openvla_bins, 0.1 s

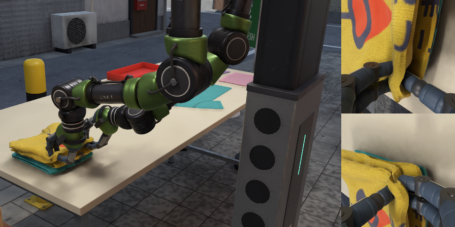R -269 90 1273, -62 59 52, 61 78 -15, 1, tips 0 -9 143, 12 8 145, -12 9 145. L -341 125 1169, -53 54 65, 61 78 -15, 3, tips 0 9 142, 12 -10 145, -12 -11 145. Base. Camera 603, 4 -94 -35

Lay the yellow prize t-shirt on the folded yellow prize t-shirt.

129 128 127 128 128 128 0 128 124 130 128 132 130 128 132 130 128 128 128 128 128 128 0 128 132 130 128 124 130 128 124 130 128 128 128
